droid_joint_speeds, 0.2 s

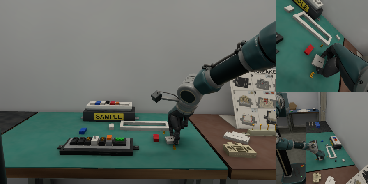R joints 1 63 -43 99 17 -29 53, 419 -317 18, 0 1 -100, 100 7 0, 21, tips 15 21 124, 15 71 125, 6 44 67, -10 40 59, -21 40 53. Torso joints 875. Base. Camera -224 -176 309, 98 -1 -19, -1 -100 2

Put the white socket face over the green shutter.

[-0.04, 0.07, 0.04, 0.29, -0.09, -0.23, 0.17, 0.93, 0.000, 0.000, 0.000, 0.000, 0.000, 0.000, 0.000, 0.000, -0.012, 0.000, 0.005, -0.006, -0.002, 0.006, -0.005, -0.004, 0.000, 0.000, 0.00]
